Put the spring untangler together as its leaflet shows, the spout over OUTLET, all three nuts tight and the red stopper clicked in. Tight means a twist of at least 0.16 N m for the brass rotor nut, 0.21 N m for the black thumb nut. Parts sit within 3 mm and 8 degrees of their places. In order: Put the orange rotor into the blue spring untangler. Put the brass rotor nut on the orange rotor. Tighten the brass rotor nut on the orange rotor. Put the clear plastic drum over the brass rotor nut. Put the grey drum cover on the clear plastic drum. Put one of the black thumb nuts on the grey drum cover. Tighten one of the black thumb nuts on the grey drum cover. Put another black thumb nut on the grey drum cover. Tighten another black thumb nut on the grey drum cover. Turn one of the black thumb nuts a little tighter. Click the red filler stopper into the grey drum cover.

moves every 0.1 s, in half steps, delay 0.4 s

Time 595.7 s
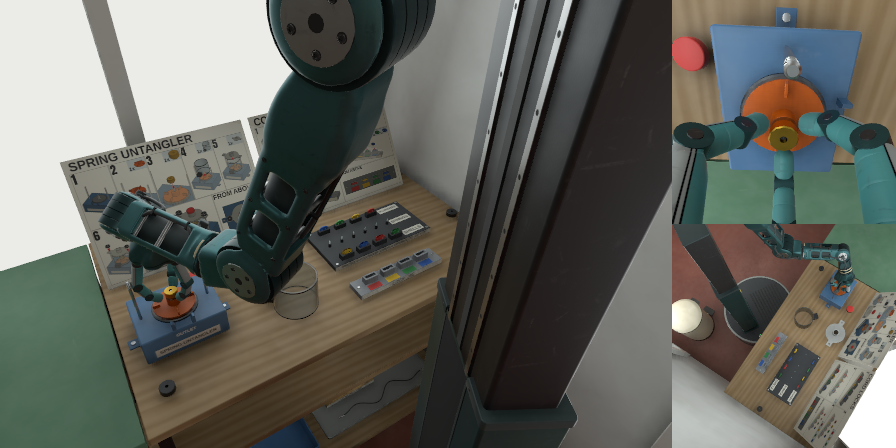C536 R417663414501600500523500403031t500476652i520512652m479512652e478600363

Ri499499500m501500500
Rt500504500i496497500m504498500
hold
Rt500504500i496497500m504498500
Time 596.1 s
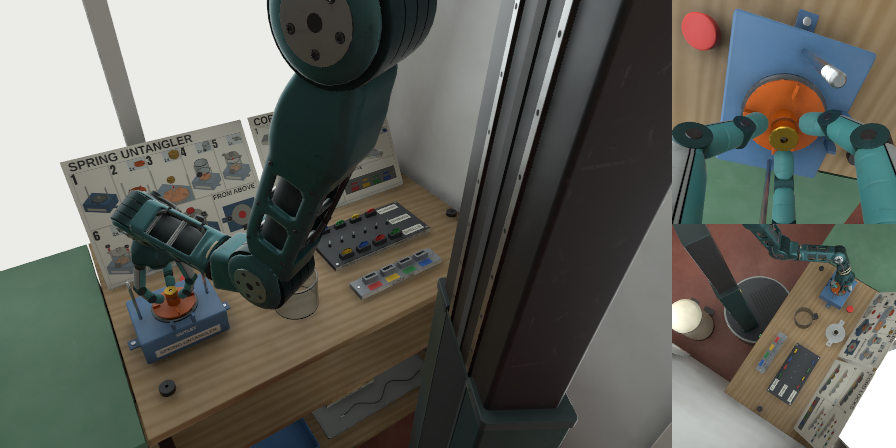C536 R417663414500600500530500405032t500475652i521512652m479512652e478600362

R500502500500502500500t500504500i495497500m504498500
Rt500504500m502499500
R500500500500502500500t500503499i495497498m505497498
R500500500500510500500t500508496i488493493m512493494
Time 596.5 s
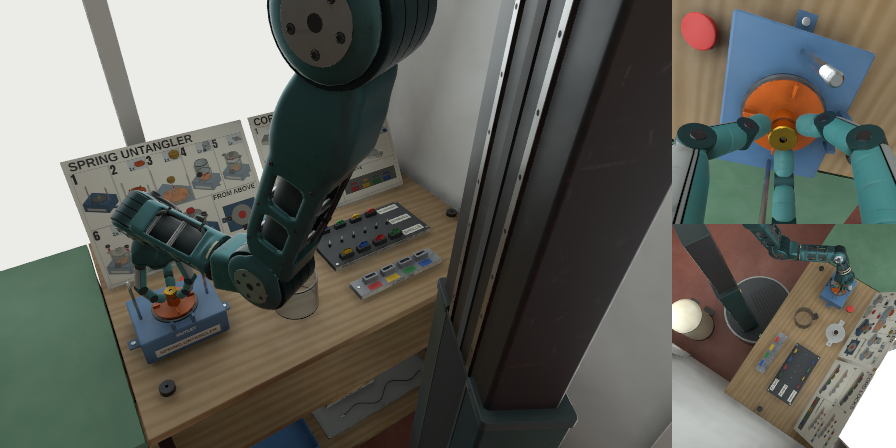C536 R417663414500600500530500405024t500479652i517510653m482510652e478600362

R500502500500520500500t500513493i482490488m519489489
R497500499500544500500t500514492i482490488m519489488
R499500498500576500500t500513493i482490489
R498500501500596500500
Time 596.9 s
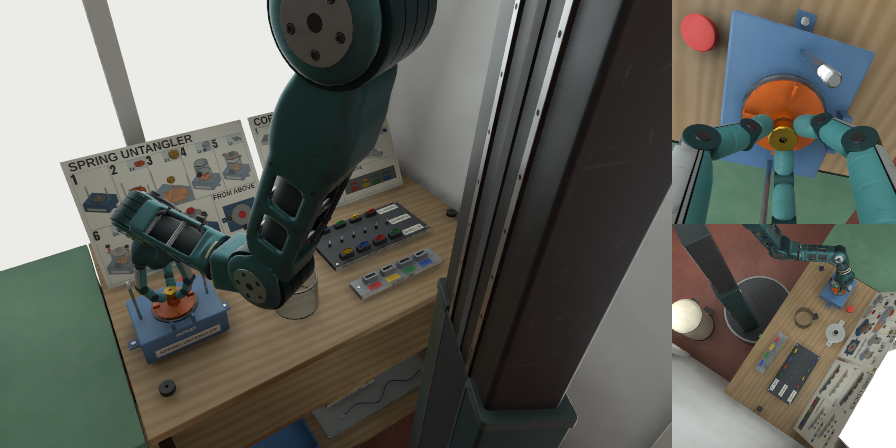C536 R417663414500600500527500404021t500481652i515509653m483510653e478600362

R498498501500604500500m518490490
R498498501500604500500t500513494
R498498501500604500500
R500498500499602498500
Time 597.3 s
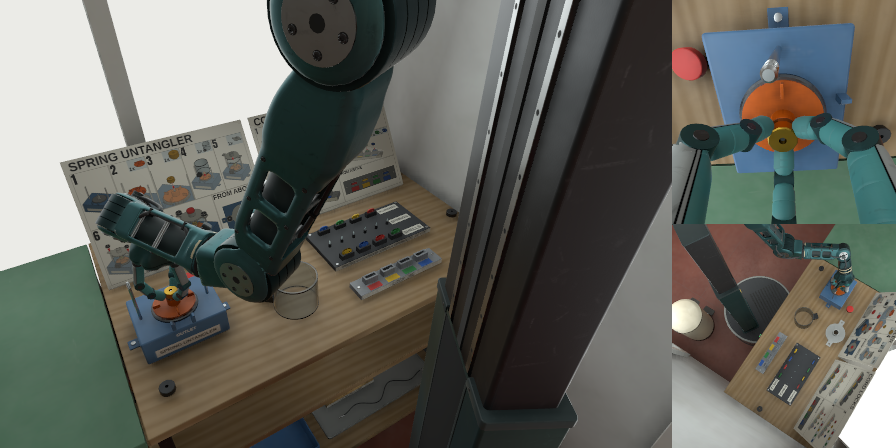C536 R417663414500600500479500402020t500481651i515509652m484509652e471597365

R500498500497602499500
R500498500497602499500
R501498502500602500500
R501498502500574500500
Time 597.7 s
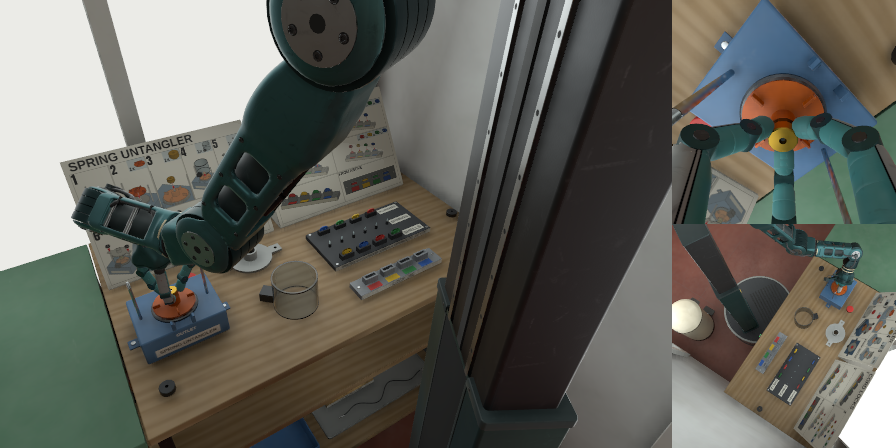C536 R417663414500600500418500443020t500481651i515509652m484509652e459589372

R503498501499534498500
hold
hold
Rt500512495i484491491m516490491
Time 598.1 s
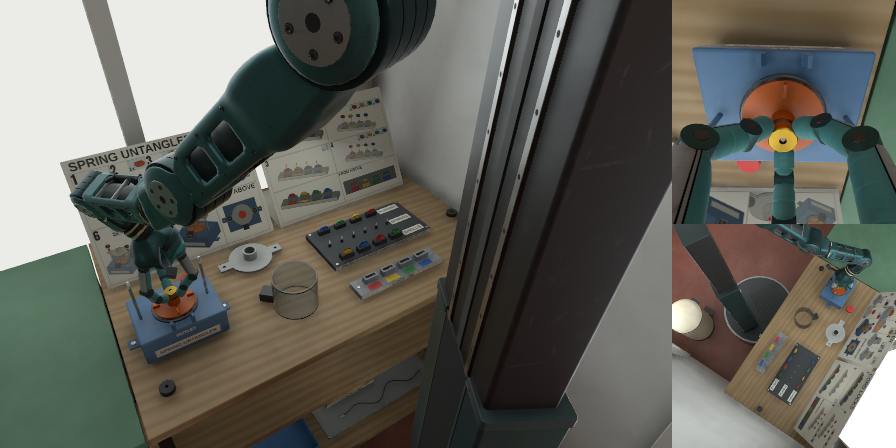C536 R417663414500600500400500506020t500481651i515509652m484509652e450578382

R502498499501496502500t500505498i493496497m508495497
R502498499501486502500t500499500i500500501m500500501
R500500500500470500500i501500500m499500500
R500500500500442500500t500498499i501501499m499501499
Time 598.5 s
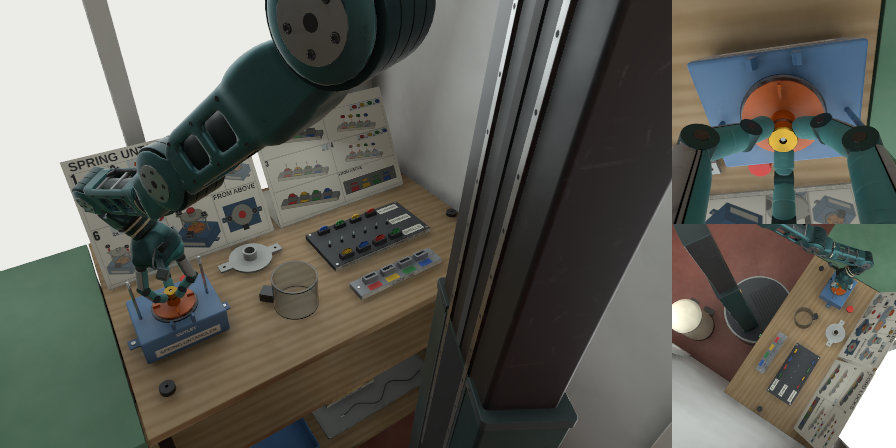C536 R417663414500600500400500510020t500481651i515509652m484509652e449576383

R500500500500414500500t500498500i501501499m498501499
R502500499500400500500t500498500i501501499
R500500500500398500500
R502500499500396500500t500501500
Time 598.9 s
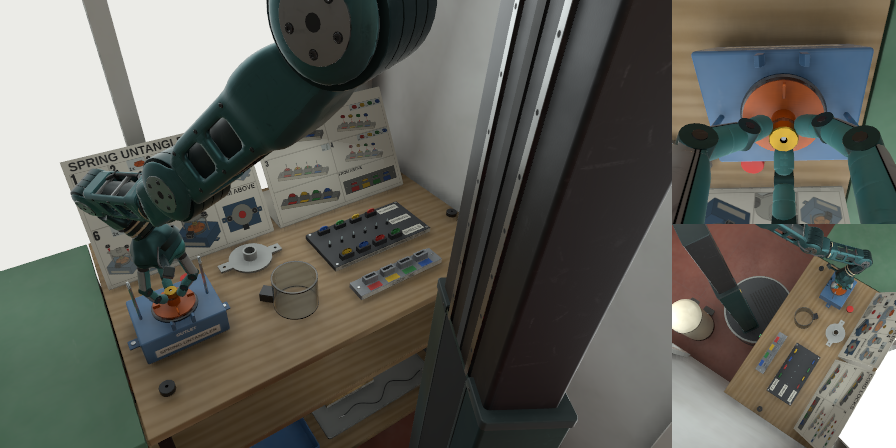C536 R417663414500600500401500487024t500479652i517510653m483510653e452580379

R501500497502396499500t500501500i502501500m499501500
R501500497503396501500t500500501
R500500500501404502500t500498500m498501500
R501500502500438500500t500498500i501501500
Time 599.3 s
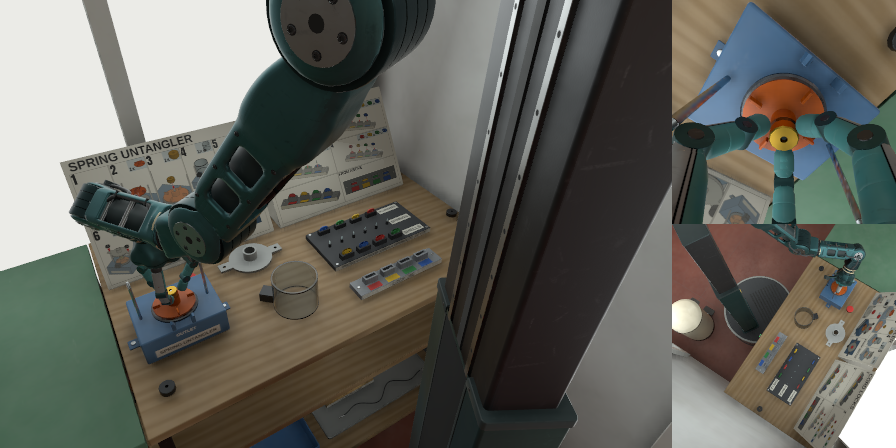C536 R417663414500600499435499424027t500478652i518511652m481511652e462592370

hold
R500502500
hold
hold
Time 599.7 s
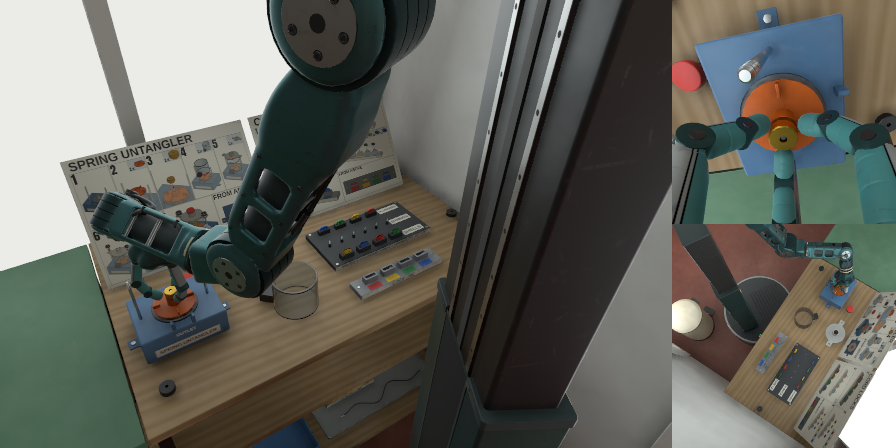C536 R417663414501600500493500400030t500477652i520512652m480512652e473598364

hold
Rt500504501i497498501m504498501
hold
Rt500504500i496498500m504498500
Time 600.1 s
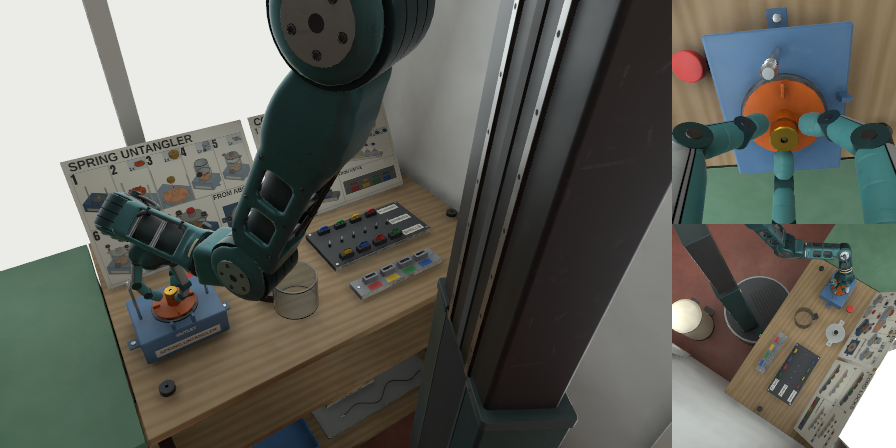C536 R417663414501600500495500400031t500476652i520512652m479512652e473598364

Rt500505500i495497500m505497500
Rt500503500i495497500m506497500
R499500498500502500500t500504498i495497497m506497497
Rt500512493i484491490m516491490
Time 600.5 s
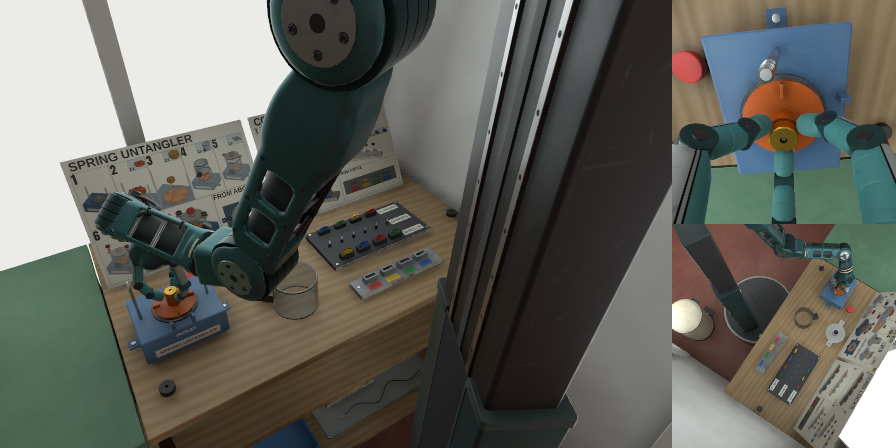C536 R417663414501600500495500400025t500480653i518510653m482510653e473598364

Rt500521488i475485482m526485481
R500500500t500524486i472484480m528484479
R500498500500506500500t500523488i473484481m527484481
R500498500501528502500t500522488
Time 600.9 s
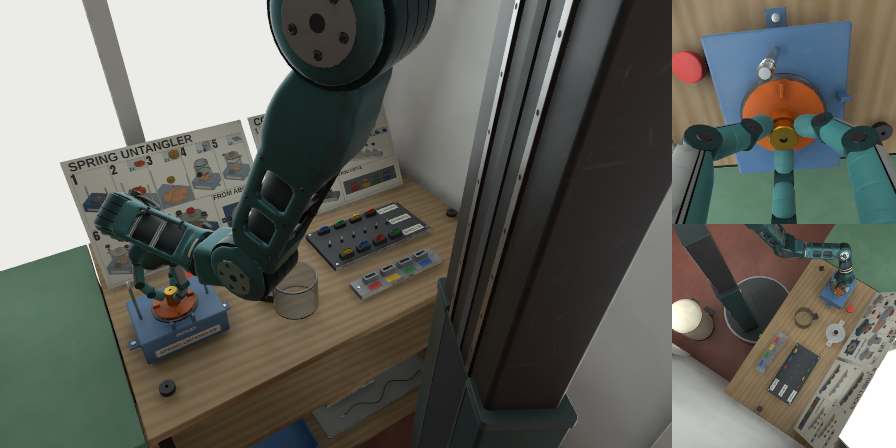C536 R417663414501600500494500400021t500481652i516509652m484509653e473598364

R500498500500554500500
R500498500500566500500
R500498500500568500500
R500498500500568500500
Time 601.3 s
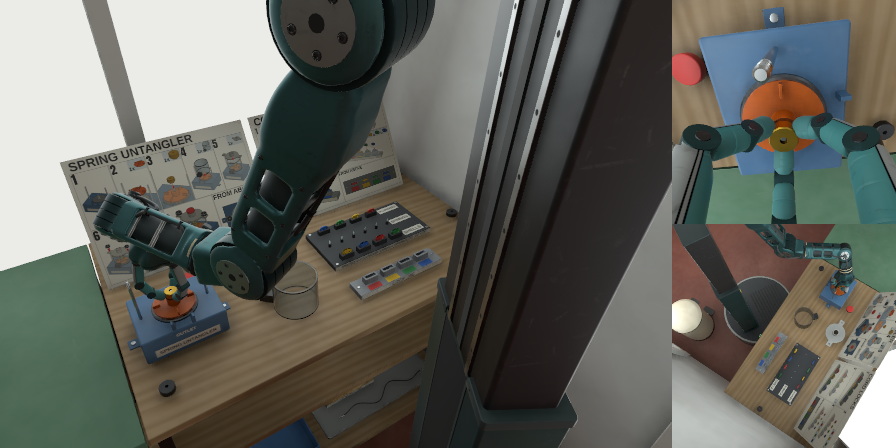C536 R417663414500600500485500401019t500482652i515509652m485509652e472598365

R500498500500564500500
R500498500500542500500
hold
hold
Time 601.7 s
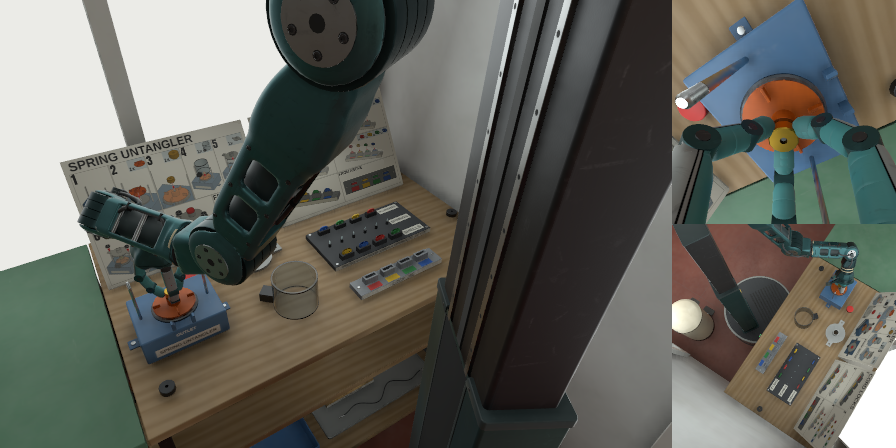C536 R417663414500600500441500419019t500482652i515509652m485509652e464593368

hold
hold
hold
R500496500
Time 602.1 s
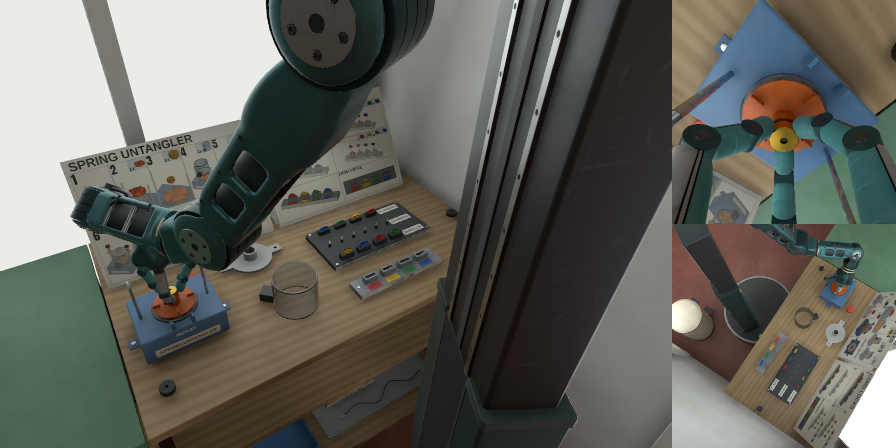C536 R417663414500600500428500430019t500482652i515509652m485509652e461591370

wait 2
R500496500500504500500t500512495i485491492m515491492
Rt500499500i499500500m501500500
Ri501500500m499500500
Rt500499500i501501500m499501500
Rt500499499i501501499m499501499
Rt500498499i501501499m498501499
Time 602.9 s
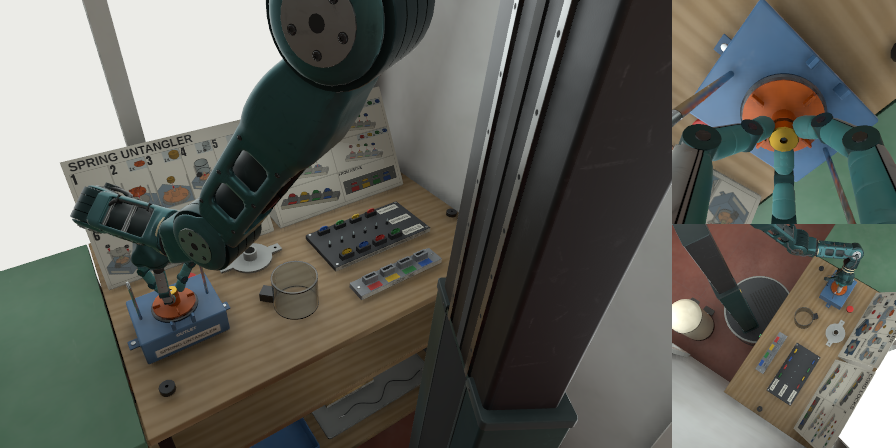C536 R417663414500600500428500431021t500481652i516509652m484509653e461591371

Rt500491499i508504499m492505499
Rt500486501i513507500m488507500
Rt500482501i516509501m484509501
Rt500482501i516509501m484509501
Rt500482500i516509500m483510500
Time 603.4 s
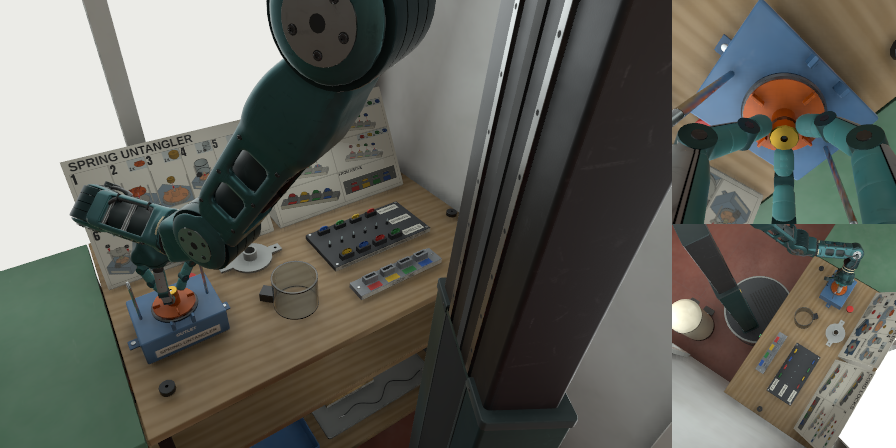C536 R417663414500600500427500432026t500478651i519511652m482511652e461590371

Rt500482500i516509500m483510500
Rt500482500i517510500m483510500
Rt500486500i514508500m487508500
hold
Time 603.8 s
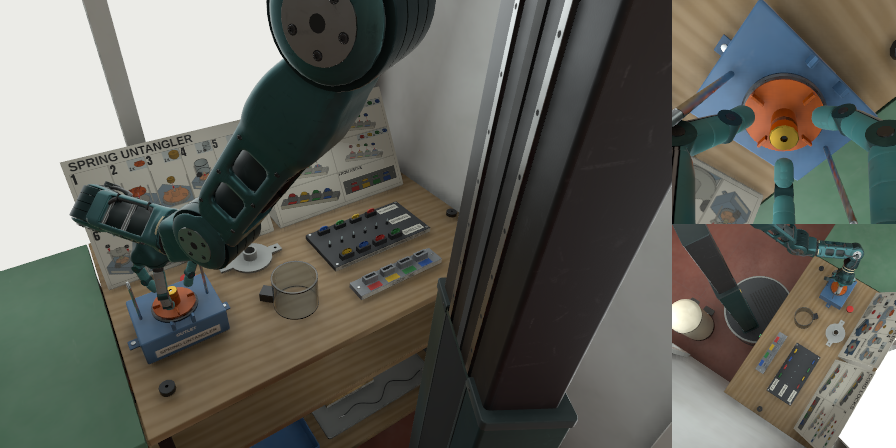C536 R417663414500600500427500432067t500457653i536521653m465520653e461590371

hold
hold
hold
hold
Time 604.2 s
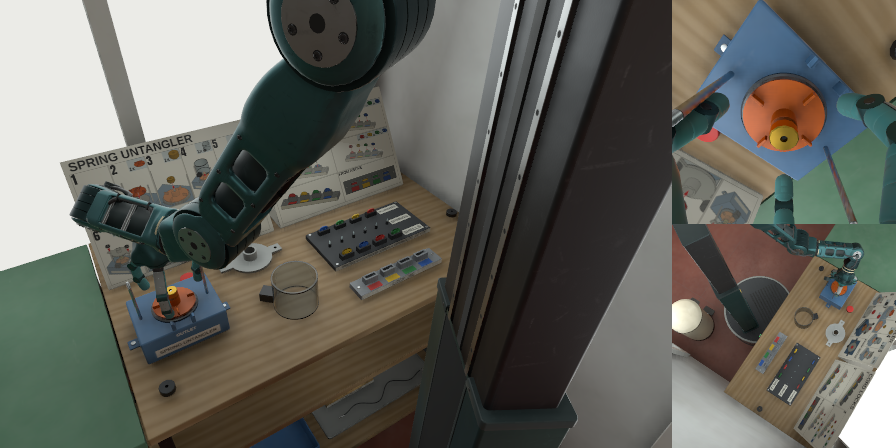C536 R417663414500600500427500432109t500437653i554531653m446531653e461590371

R500498500
R500486500500496500500
R500468500500488500500
R504442500500484500500
R512416503500484500500
R525410506500488500500
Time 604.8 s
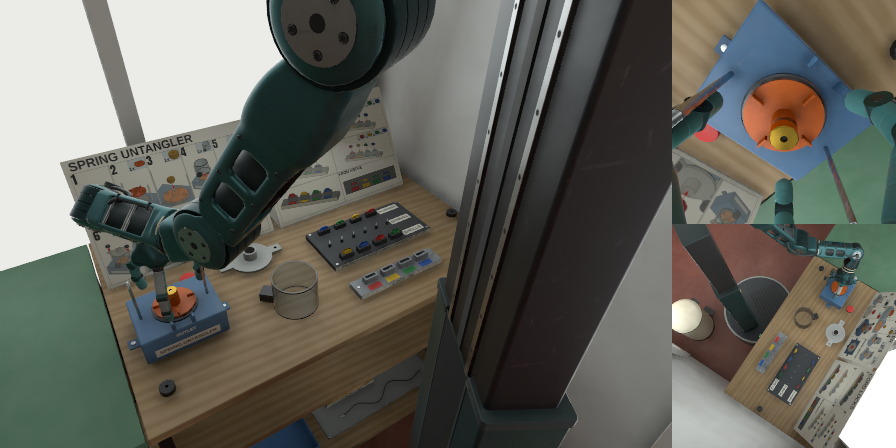C536 R417662414500600500427500431113t500435653i556532653m444532653e461591370

R540422510499492498500
R555442514499496498500
R567466519
R580488524500506500500
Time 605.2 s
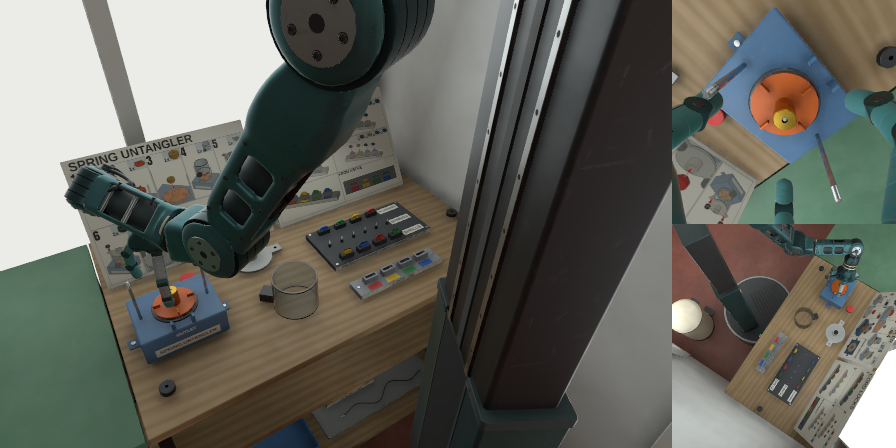C536 R418649414499600500435500424113t500435653i556532653m444532653e466594368

R592508525500518500500
R596524525499528498500
R592534525501532497500
R584536524502536499500
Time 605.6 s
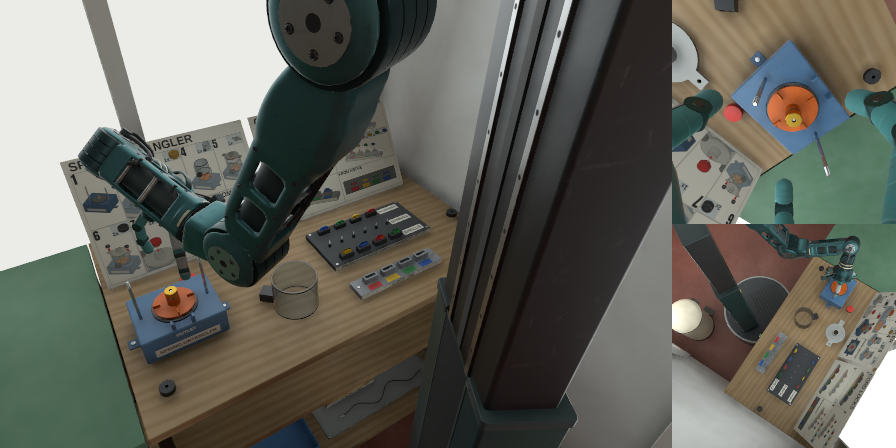C536 R430638417500600500437500422113t500435653i556532653m444532653e474598368

R577536521502538499500
R571534519499538498500
R567534519499536498500
R564534518502536499500
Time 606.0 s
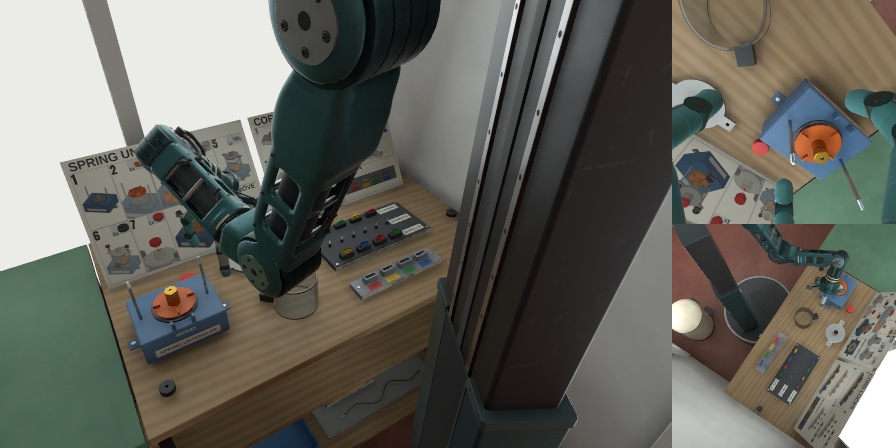C536 R450643423500600500423500437113t500435653i556532653m444532653e484601367

R558534515502538499500
R550536512500538500500
R543538511500538500500
R531534510501536497500
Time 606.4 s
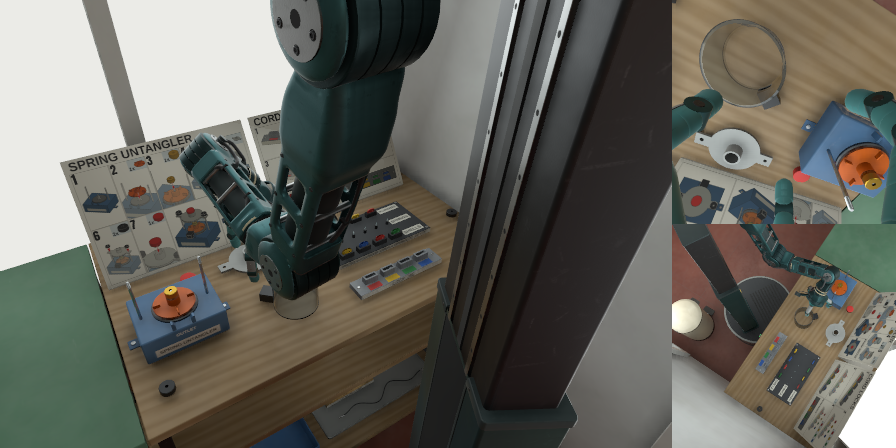C536 R465651427500600499408500460113t500435653i556532653m444532653e488602367

R518526505499532498500
R508518503500526500500
R503512501500520500500
R500508500500512500500
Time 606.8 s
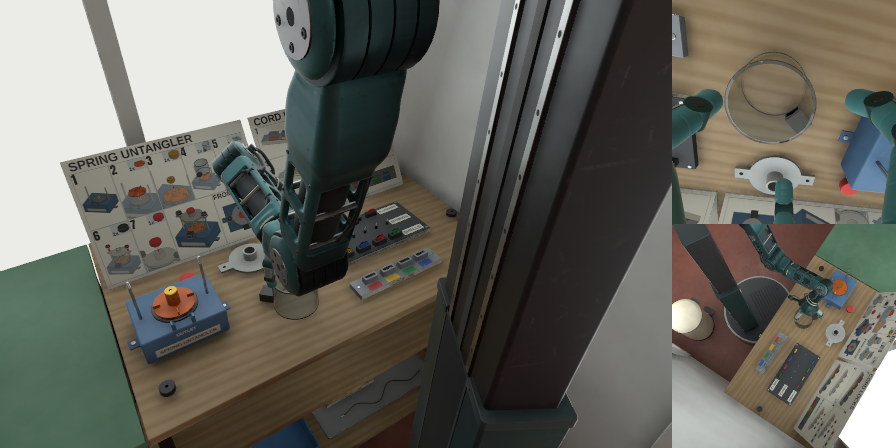C536 R475658429500600500401500487113t500435653i556532653m444532653e490601370

hold
hold
hold
R503510501500502500500
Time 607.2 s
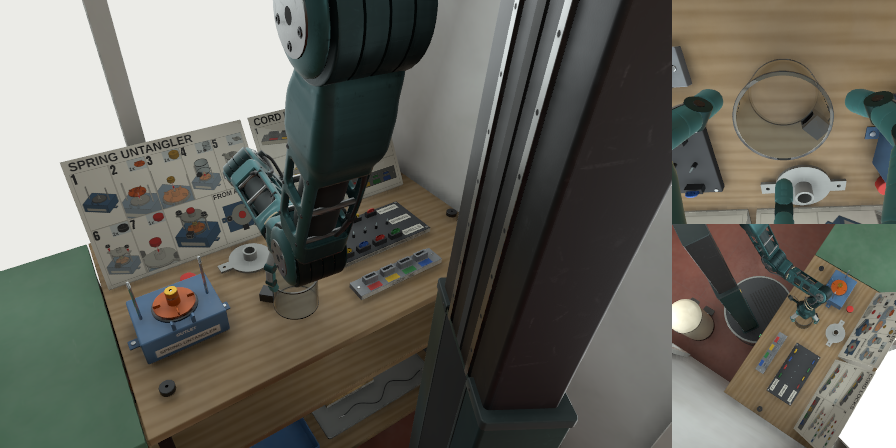C536 R477662430500600500400500505113t500435653i556532653m444532653e490600372

R503520501500506500500
R502532499500510500500
R500536500502512499500
R500530500502510499500
R500518500500506500500
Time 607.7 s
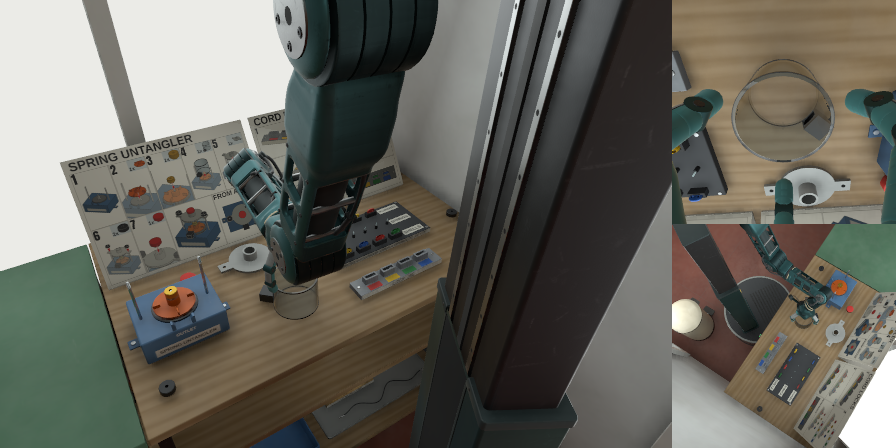C536 R477664430500600499400500507113t500435653i556532653m444532653e490600373

R499510498
hold
R500500500
hold
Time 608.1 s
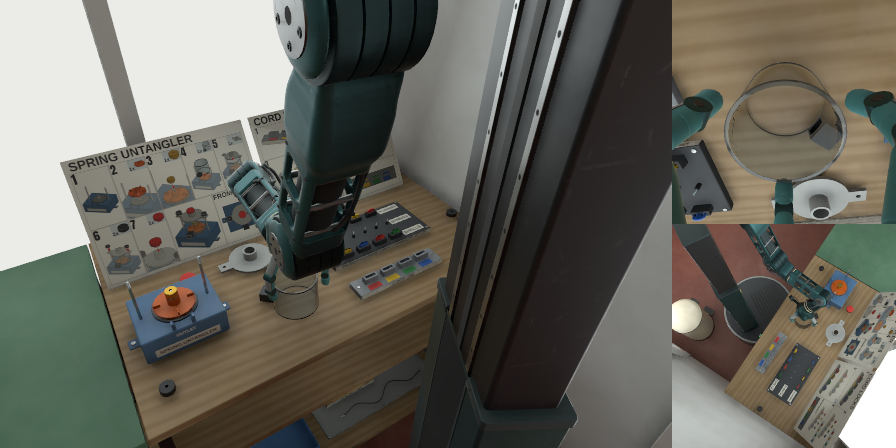C536 R477670430500600500401500514113t500435653i556532653m444532653e489600375

Rt500506500i498499500m502499500
Rt500508500i496498500m504498500
hold
Rt500502500i496498500m504498500
Ri496498500m504498500
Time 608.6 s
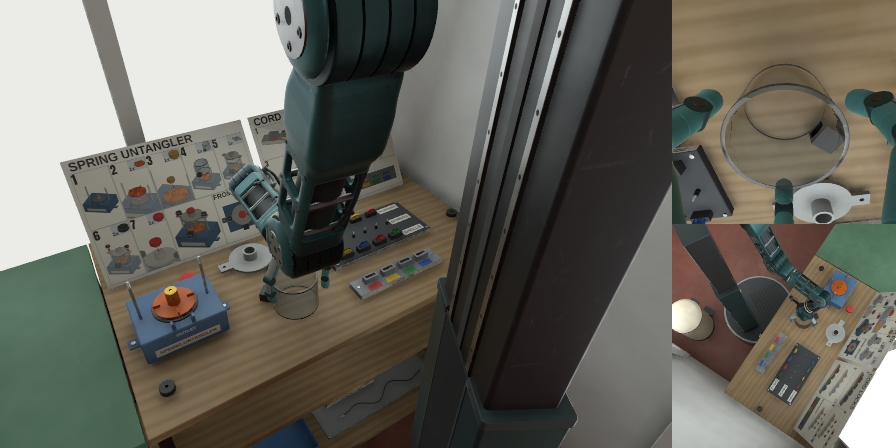C536 R477671430500600500401500515112t500436653i556532653m444532653e489599375

Ri496498500m504498500
Rt500501500i496498500m504498500
Rt500503500i496498500m504498500
Ri501500500m499500500
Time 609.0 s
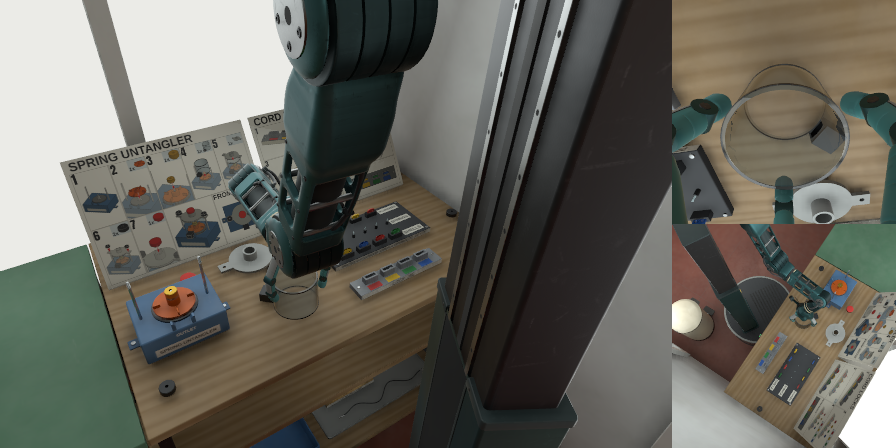C536 R477671430500600500401500515101t500442653i552530653m449530653e489599375

Rt500499500i499500500m500500499
Rt500502500i495497500m505497500
Rt500506500i489494500m511494500
Rt500509499i487492499m513492499
Rm512493499
hold
Rt500508500
hold
R500496500
R500486500500494500500
R500472500500484500500
R499454498500472500500
R499440498500466500500
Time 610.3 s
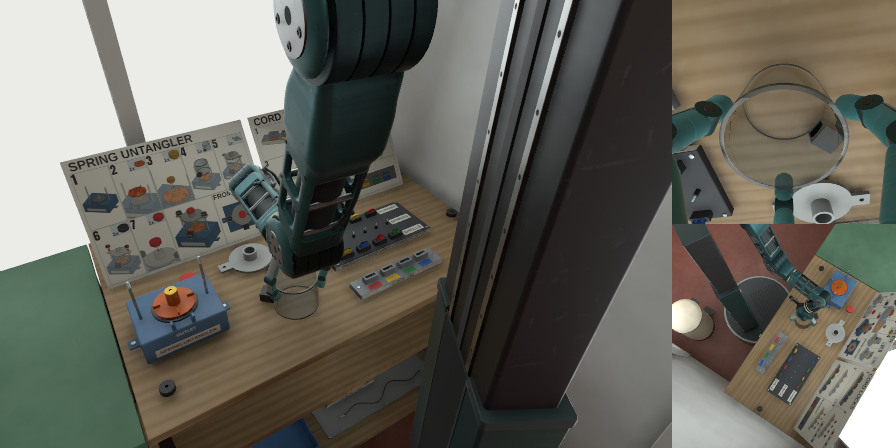C536 R477671430500600500401500515096t500444652i549528653m452528652e489599375

R500438500500462500500
R500446500500462500500
R497448499500462500500
R495448498500462500500
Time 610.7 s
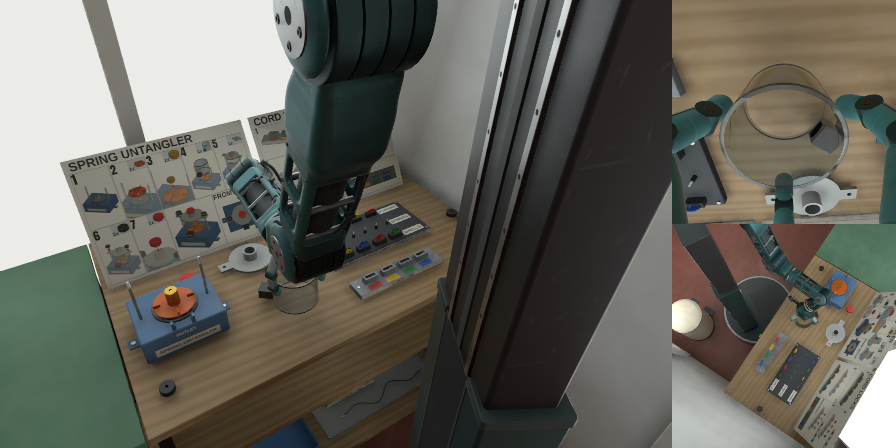C536 R477664430500600500400500500096t500444653i549528653m452528652e490601371

R489446496500460500500
R485448496500462500500
R480450494500462500500
R474452492500462500500
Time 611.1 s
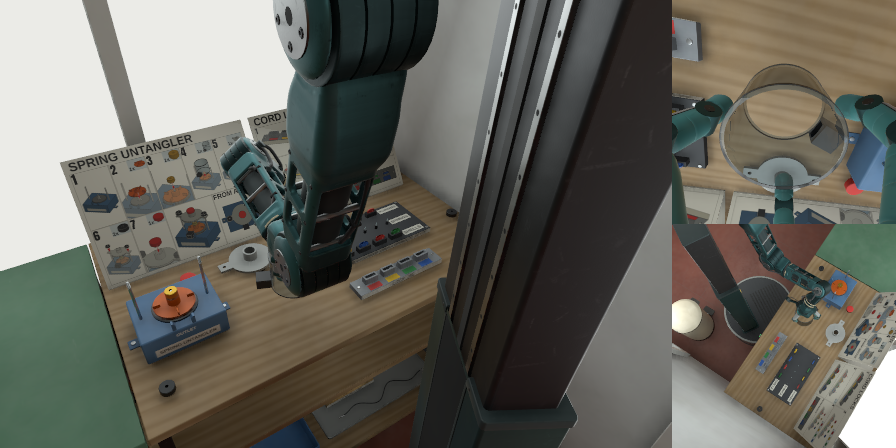C536 R477652430500600500404500473096t500444653i549528653m452528652e492602367

R469456490500462500500
R464460490500462500500
R460462490500460500500
R457466489500462500500
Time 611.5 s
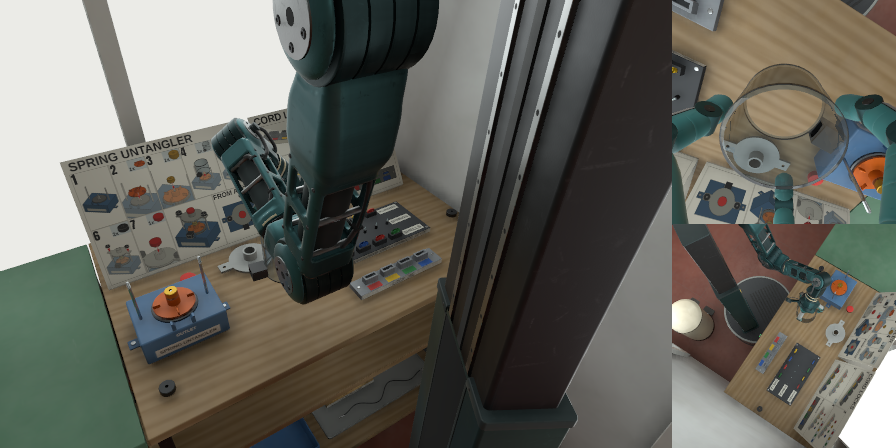C536 R473641429500600500415500447096t500444653i549528653m452528652e491602365

R454472487500462500500
R452476487498462501500
R450478488498462501500
R449480486501462502500
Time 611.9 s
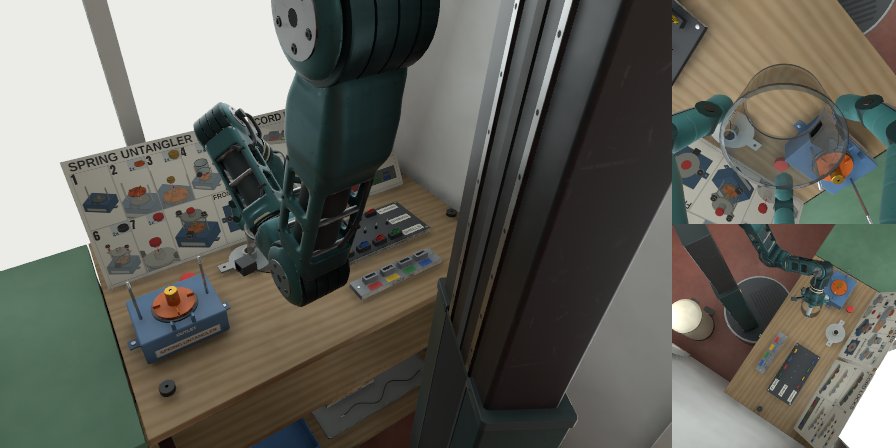C536 R466633427500600500434500425096t500444653i549528653m452528652e489602365

R451480486501462502500
R451480486500462500500
R449480486500462500500
R449480486499460503500
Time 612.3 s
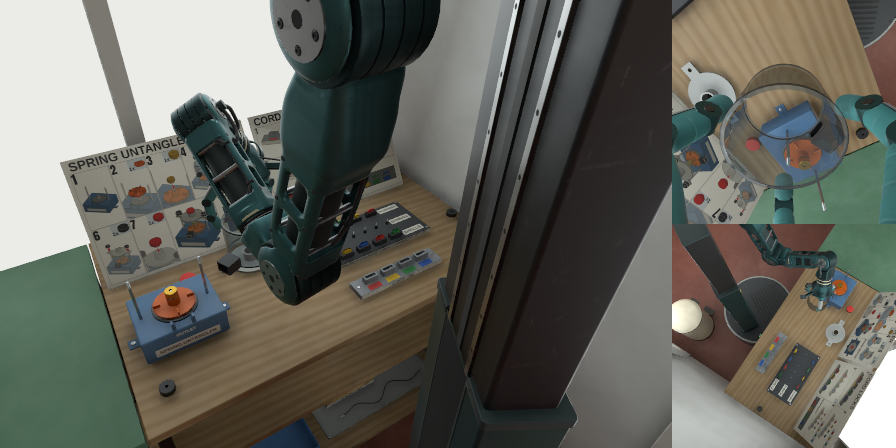C536 R455628424501600500457500410096t500444653i549528653m452528652e486602365

R449480486499462503500
R451482486500462500500
R449482486500462500500
R449484486500462500500
